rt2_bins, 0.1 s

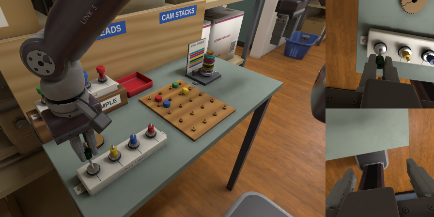R 331 -159 212, 0 0 -100, 0 -100 0, 94. L 411 563 107, -1 0 -100, -2 -100 0, 16. Base. Camera 87 637 454, 58 -53 -62, -67 -74 1

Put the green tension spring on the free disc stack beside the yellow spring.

0 128 128 128 128 128 128 0 128 128 127 128 128 128 228 128 128 128
